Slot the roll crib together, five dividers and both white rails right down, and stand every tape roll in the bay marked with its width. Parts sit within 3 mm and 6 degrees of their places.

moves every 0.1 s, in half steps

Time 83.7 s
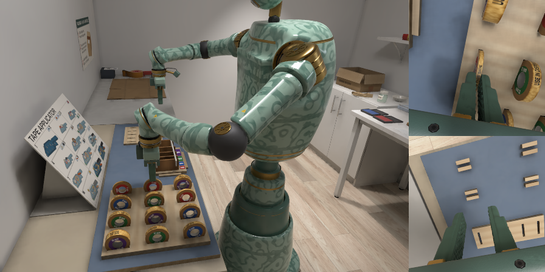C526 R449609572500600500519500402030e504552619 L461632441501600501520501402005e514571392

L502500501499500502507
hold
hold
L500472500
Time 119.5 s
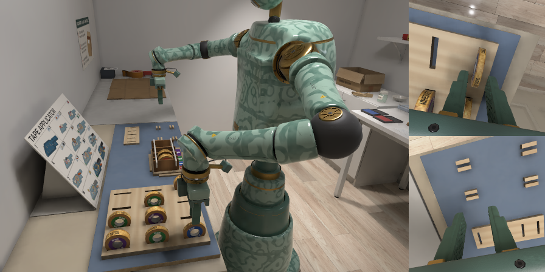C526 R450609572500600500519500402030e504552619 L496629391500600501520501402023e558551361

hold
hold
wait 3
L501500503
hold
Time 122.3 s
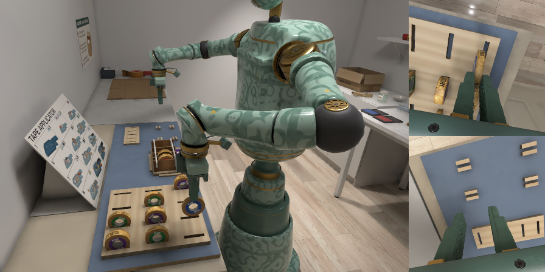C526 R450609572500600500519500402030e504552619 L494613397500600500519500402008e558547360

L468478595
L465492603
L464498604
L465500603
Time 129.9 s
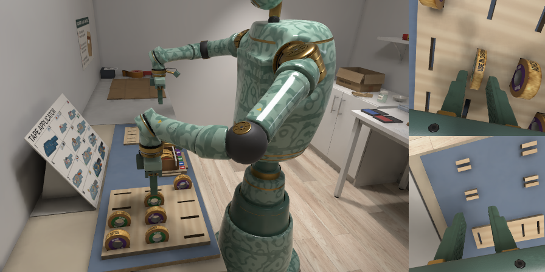C526 R449609572500600500519500402030e504552619 L465631423500600500519500402025e523567380

L499510497
L501506498
hold
hold
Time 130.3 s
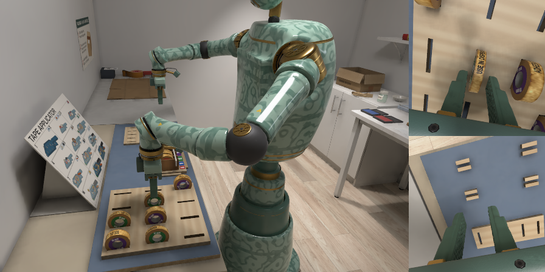C526 R449609572500600500519500402030e504552619 L465632423500600500519500402025e523567381

L500498500500500500484
hold
hold
hold
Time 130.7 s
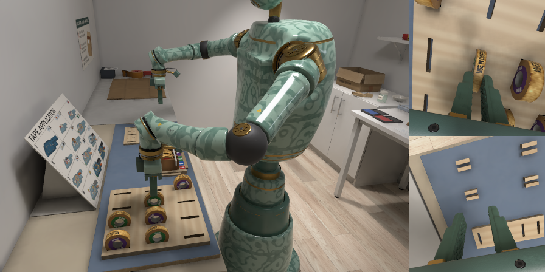C526 R449609572500600500519500402030e504552619 L464632423500600500519500402011e523567381

hold
L502500501500500500497
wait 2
L501474498
L500444500
L499420504
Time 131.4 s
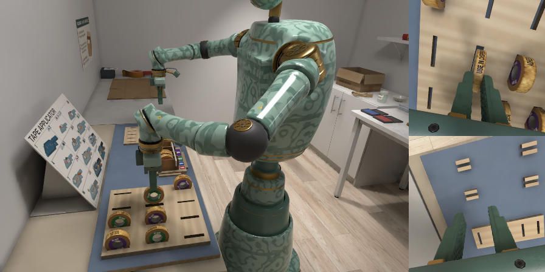C526 R449609572500600500519500402030e504552619 L464625423500600500519500402011e523565379

L501416513
L500428539
L500450570e459484528
L498474594e449498545
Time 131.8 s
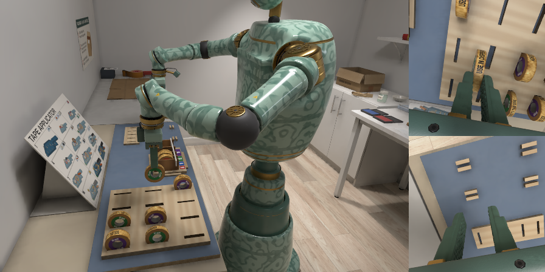C526 R450609572500600500519500402030e504552619 L465612431500600500519500402011e517558381

L497492603e447504556
L499500604e448504561
L500498605500498500500e450502565
L500498605e451502571
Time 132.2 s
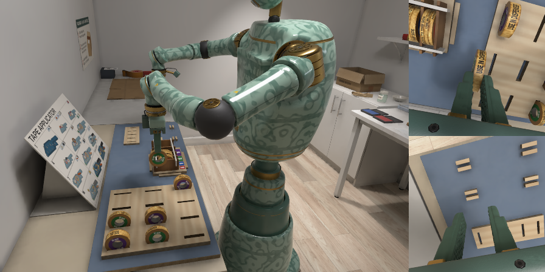C526 R449609572500600500519500402030e504552619 L464611455500600500520499402011e506559394

L499500607
L498500605
L499498604
L500498605
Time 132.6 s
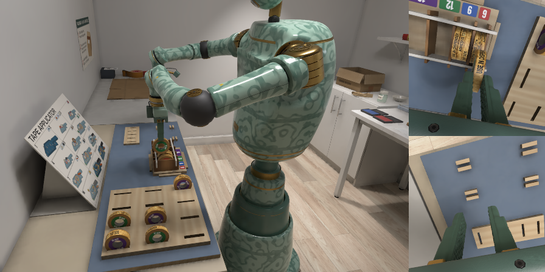C526 R449609572500600500519500402030e504552619 L464611478501600499520499402011e497558411

L500500602e476504588
L498504587
L500510566
L501518537
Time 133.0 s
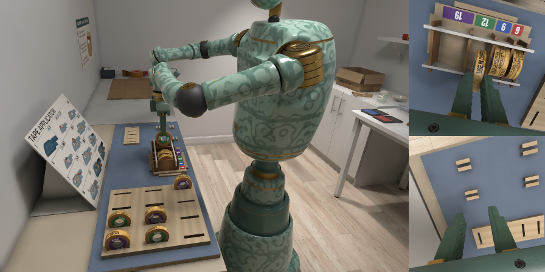C526 R449609572500600500519500402030e504552619 L464613495501600499520499402011e493559428

L501522513
L500516500
hold
hold
hold
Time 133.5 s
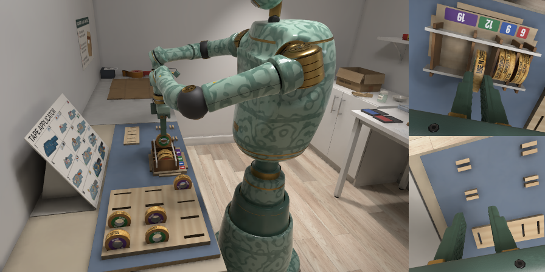C526 R449609572500600500519500402030e504552619 L464616496501600500520500402011e493561429

L500508500502500501500
L502516501
L502522501502502501500
L500526500
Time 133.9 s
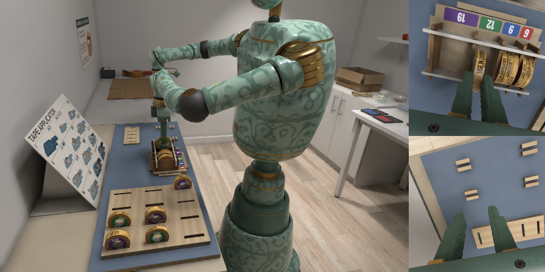C526 R449609572500600500519500402030e504552619 L464620496500600501519501402011e494563429

L500540500
L501550503
L502540504
L501522503
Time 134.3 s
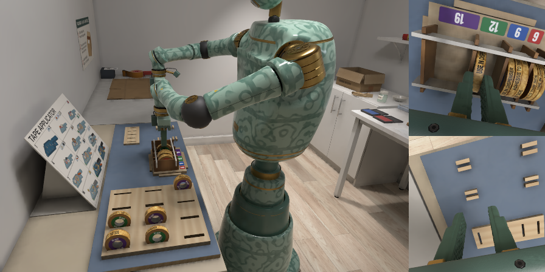C526 R449609572500600500519500402030e504552619 L464628497500600501519501402011e496568431

L500510500
hold
hold
L500500500500500500504
hold
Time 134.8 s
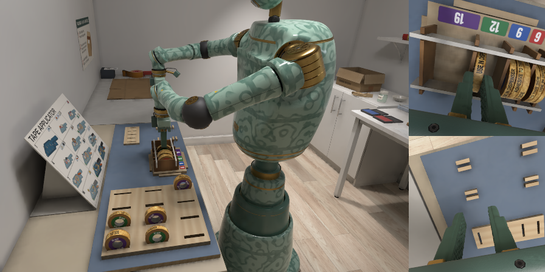C526 R449609572500600500519500402030e504552619 L464629497500600501519501402015e497569431

hold
hold
L501496498500500500510
L499480487
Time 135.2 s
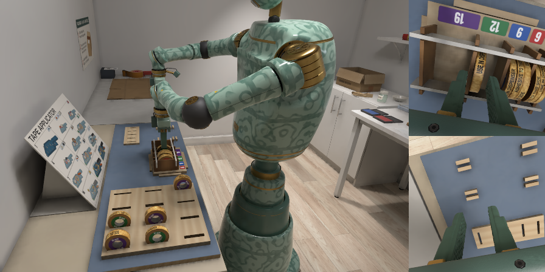C526 R449609572500600500519500402030e504552619 L464629497500600501519501402025e497569431

L496466471
L489472439
L483490408e513500429
L479500393
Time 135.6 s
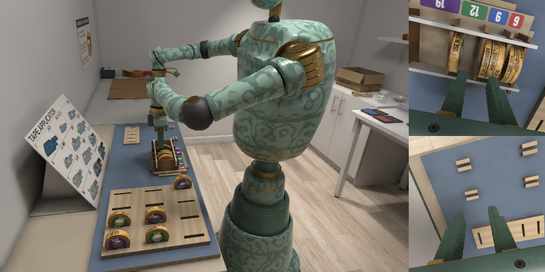C526 R449609572500600500519500402030e504552619 L461624485500600501519501402025e497567420

L480502391
L481502394
L481500394
L479500393
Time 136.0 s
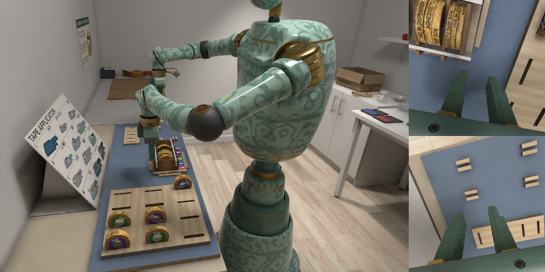C526 R449609572500600500519500402030e504552619 L457625461500600501519501402025e503566404

L478500395
L479502393
L481502394
L479502393497498501500
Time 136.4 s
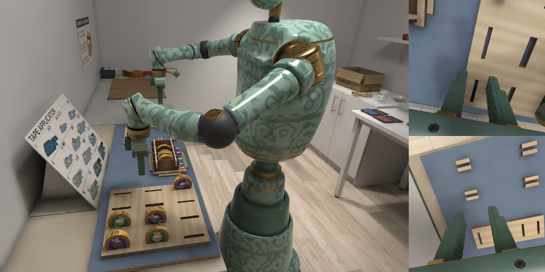C526 R449609572500600500519500402030e504552619 L452625439500600501519501402025e509565393

L479500393
L481504394
L480508396500500500500
L480512399
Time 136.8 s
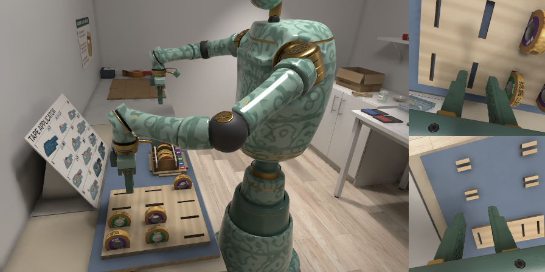C526 R449609572500600500519500402030e504552619 L447627416500600501519501402025e513564387

L481512404
L487508428
L493504454
L496502478
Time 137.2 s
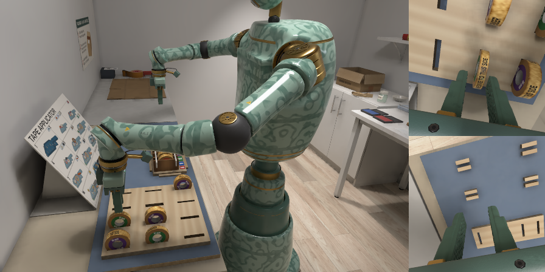C526 R449609572500600500519500402030e504552619 L444629400500600501519501402025e514563386

hold
hold
hold
L502508501
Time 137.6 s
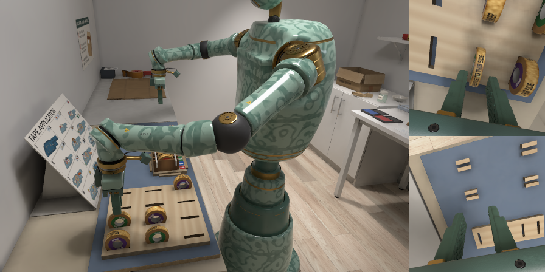C526 R449609572500600500519500402030e504552619 L444629399500600501519501402025e514563386

L502516501
L500516500498500499500
L500512500
hold
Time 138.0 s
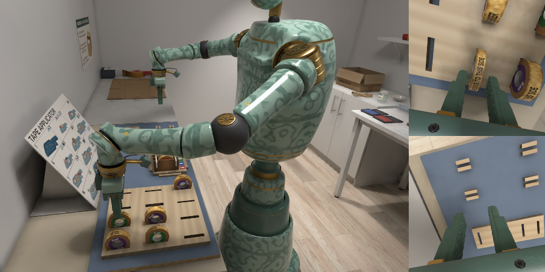C526 R449609572500600500519500402030e504552619 L443632399500600500520500402025e514565387

hold
L502498501500500500484
hold
hold
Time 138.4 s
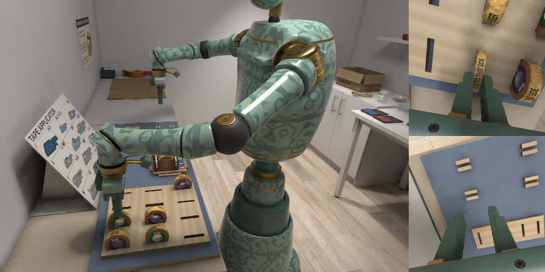C526 R449609572500600500519500402030e504552619 L444632399500600500520500402011e514565388

hold
L500500500499500502497
L500500500499500502507
L500500500500500500500
hold
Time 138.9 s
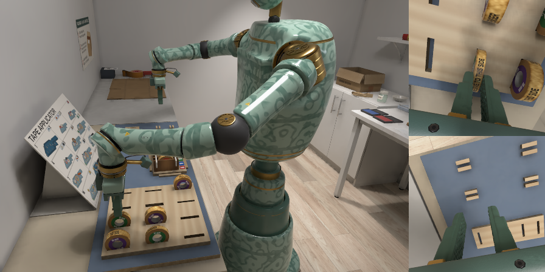C526 R450609572500600500519500402030e504552619 L443632399500600500520500402011e514565388

hold
hold
hold
L502472501
L502442501
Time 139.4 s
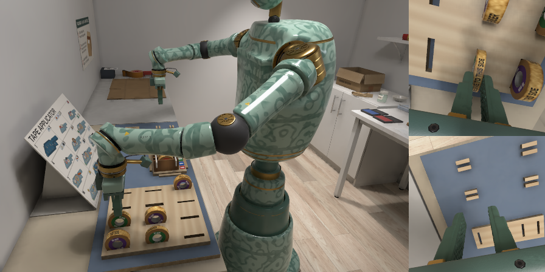C526 R449609572500600500519500402030e504552619 L444632400500600500520500402011e514564387

L502418504
L505412513
L511428544
L517454577
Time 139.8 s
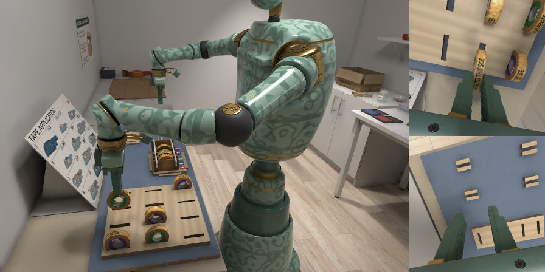C526 R449609572500600500519500402030e504552619 L445614404500600499519499402011e514557383

L519478599
L522492605
L525500608
L525500608
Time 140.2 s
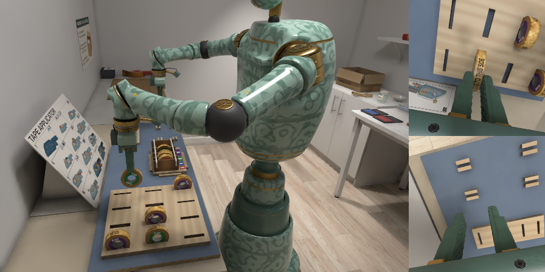C526 R449609572500600500519500402030e504552619 L449611425500600499519499402011e511556387

L524500606
L522498608
L524500609
L525500608e469508552
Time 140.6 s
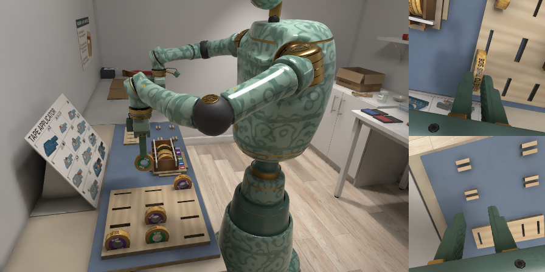C526 R449609572500600500519500402030e504552619 L455611448500600499519499402011e504557395

L524498606
L524498606502498501500
L524498606
L524500606
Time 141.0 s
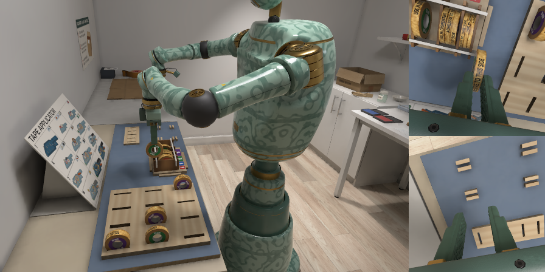C526 R449609572500600500519500402030e504552619 L460611471500600499520499402011e497557409

L523500604
L522500595
L516502572e490508556
L509506543
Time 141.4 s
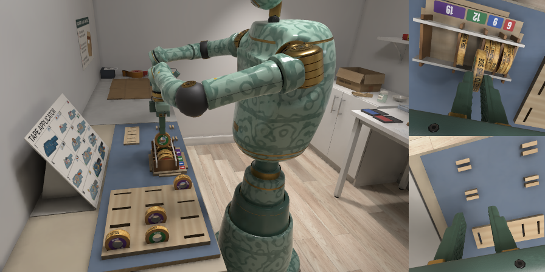C526 R449609572500600500519500402030e504552619 L464612490500600499520499402011e493557424

L505504518
hold
hold
hold
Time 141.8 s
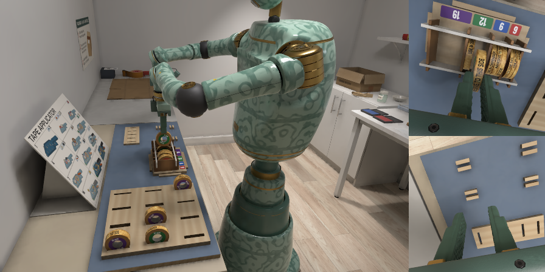C526 R449609572500600500519500402030e504552619 L465612493500600500520500402011e493558426

L502508501501502498500
L502518501
L501536498
L501550498502500501500
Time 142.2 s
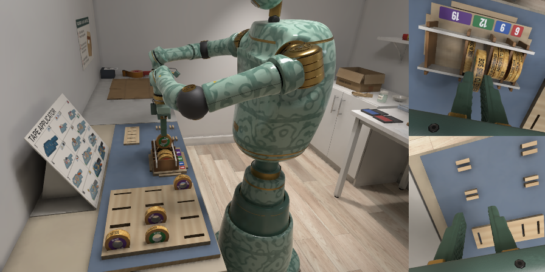C526 R449609572500600500519500402030e504552619 L465617493501600500519500402011e494561426

L500554500
L499548502
L501534503
L501520503
